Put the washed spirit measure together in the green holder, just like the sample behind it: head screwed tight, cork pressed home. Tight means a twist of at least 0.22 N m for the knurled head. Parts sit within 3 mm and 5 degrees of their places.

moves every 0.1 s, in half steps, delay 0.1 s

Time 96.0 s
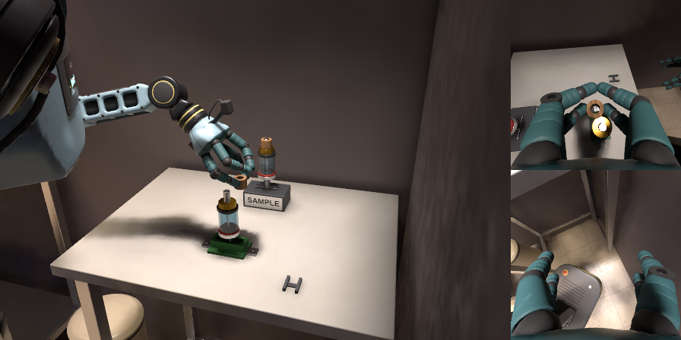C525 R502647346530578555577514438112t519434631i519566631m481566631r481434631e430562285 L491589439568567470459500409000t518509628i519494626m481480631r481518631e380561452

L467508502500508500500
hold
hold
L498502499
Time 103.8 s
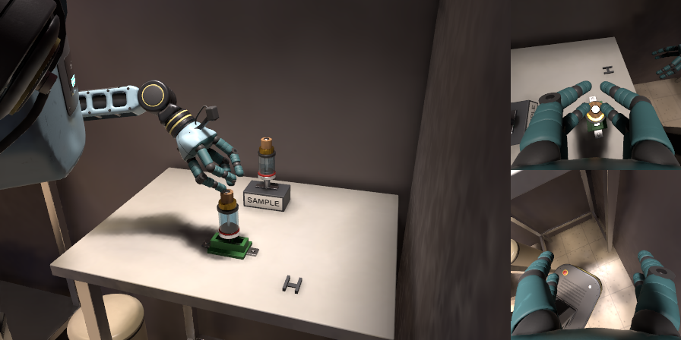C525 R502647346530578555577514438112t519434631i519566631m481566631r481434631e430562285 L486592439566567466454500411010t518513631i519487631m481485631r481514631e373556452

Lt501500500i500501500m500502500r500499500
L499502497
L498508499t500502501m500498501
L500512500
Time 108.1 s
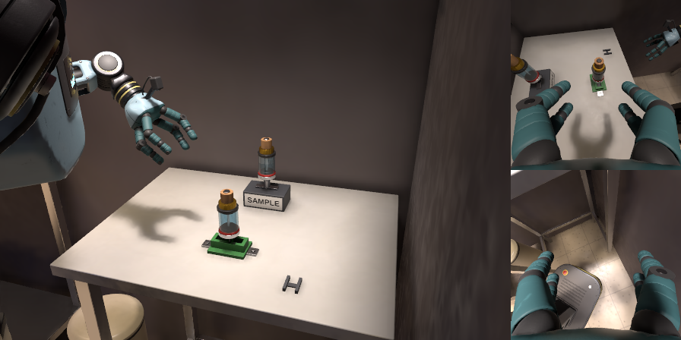C525 R502647346530578555577514438112t519434631i519566631m481566631r481434631e430562285 L456582457566567466454500411070t518543631i519457631m481457631r481543631e358549432

done
